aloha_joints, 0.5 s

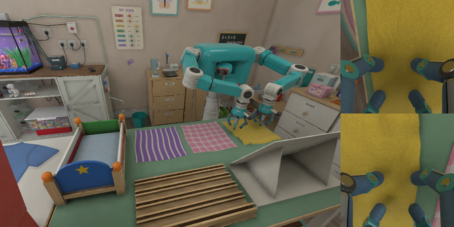R joints 76 35 -79 93 -100 80 28, 455 -106 33, -1 0 -100, -71 -70 1, 44, tips 0 -29 123, 29 0 123, 0 29 123, -28 0 123. L joints 76 30 -78 89 -101 81 28, 457 74 33, -1 0 -100, 70 -72 0, 44, tips 0 29 123, 29 0 124, 0 -29 123, -28 0 123. Torso joints 393. Base. Camera 1100 -691 546, -84 23 -50, 25 97 3
[1.333, 0.527, -1.362, 1.546, -1.758, 1.416, 0.486, 0.35, 0.000, 0.029, 0.123, 0.029, 0.000, 0.124, 0.000, -0.029, 0.123, -0.028, 0.000, 0.123, 1.322, 0.619, -1.379, 1.616, -1.747, 1.396, 0.487, 0.35, 0.000, -0.029, 0.123, 0.029, 0.000, 0.123, 0.000, 0.029, 0.123, -0.028, 0.000, 0.123, 0.393, 0.000, 0.000, 0.000]

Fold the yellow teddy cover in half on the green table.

[1.311, 0.481, -1.379, 1.422, -1.774, 1.377, 0.409, 0.35, 0.000, 0.029, 0.123, 0.029, 0.000, 0.123, 0.000, -0.029, 0.123, -0.029, 0.000, 0.123, 1.298, 0.573, -1.394, 1.496, -1.765, 1.358, 0.413, 0.35, 0.000, -0.029, 0.123, 0.029, 0.000, 0.124, 0.000, 0.029, 0.123, -0.029, 0.000, 0.123, 0.393, 0.000, 0.000, 0.000]
